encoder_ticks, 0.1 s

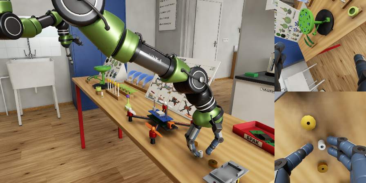R joints 21 17 45 -17 -28 -154, 532 -407 804, -6 3 -100, -83 56 6, 26, tips 0 -22 145, 12 21 147, -12 21 147. L joints 34 0 109 0 -103 0, 482 494 1065, 59 41 -70, -58 -39 -72, 126, tips 0 75 145, 12 -74 147, -12 -74 147. Torso joints 830. Base. Camera 52 -688 1148, 59 76 -27, 79 -62 -1
2285,2242,2564,1854,1732,291,26,0,-22,145,12,21,147,-12,21,147,2438,2046,3289,2046,875,2050,126,0,75,145,12,-74,147,-12,-74,147,830,0,0,2048

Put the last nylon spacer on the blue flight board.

2285,2249,2545,1845,1745,301,26,0,-21,145,12,21,147,-12,21,147,2438,2046,3290,2046,875,2049,126,0,75,145,12,-74,147,-12,-74,147,830,0,0,2048
